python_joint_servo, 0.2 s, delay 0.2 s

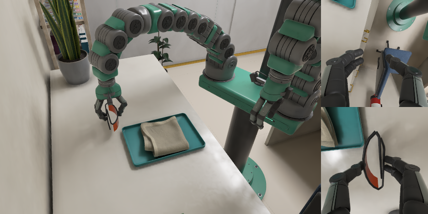R joints 8 19 -5 7 5 32 27, 768 -220 65, 0 0 -100, 90 -44 0, 40, tips 0 -29 145, 12 28 147, -12 29 146. L joints -7 2 9 22 -19 29 0, 500 250 192, 0 0 -100, -99 10 0, 50, tips 0 34 146, 12 -33 146, -12 -33 147. Camera 1120 437 692, -53 -57 -63, -73 68 0
right.servo_j([0.138, 0.323, -0.085, 0.122, 0.095, 0.557, 0.465])
right.gripper.move(0.040)
right.move_thumb(0.000, -0.029, 0.145)
right.move_index(0.012, 0.028, 0.147)
right.move_middle(-0.012, 0.029, 0.146)
left.servo_j([-0.123, 0.040, 0.165, 0.381, -0.327, 0.498, 0.007])
left.gripper.move(0.050)
left.move_thumb(0.000, 0.034, 0.146)
left.move_index(0.012, -0.033, 0.146)
left.move_middle(-0.012, -0.033, 0.147)

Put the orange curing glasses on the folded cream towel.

right.servo_j([0.070, 0.274, -0.108, 0.168, 0.146, 0.542, 0.534])
right.gripper.move(0.025)
right.move_thumb(0.000, -0.020, 0.143)
right.move_index(0.012, 0.021, 0.145)
right.move_middle(-0.012, 0.022, 0.145)
left.gripper.move(0.051)
left.move_thumb(0.000, 0.035, 0.145)
left.move_index(0.012, -0.034, 0.146)
left.move_middle(-0.012, -0.034, 0.147)
